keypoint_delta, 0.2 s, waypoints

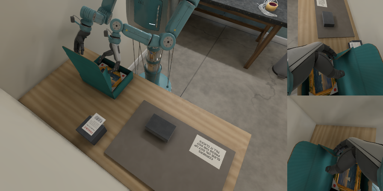R -383 668 702, 1 55 -84, -66 63 41, 58, tips 15 9 124, 21 84 125, 4 79 125. L -221 669 603, -75 55 -37, -66 -63 41, 59, tips 15 -10 124, 21 -85 125, 4 -83 126. Base. Camera 922, -1 85 52, 100 1 0

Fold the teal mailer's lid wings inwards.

R481500510494502501502498499t501500500i500500500m499501500 L515500490503503498497497502t500500500m500502499 B500500500
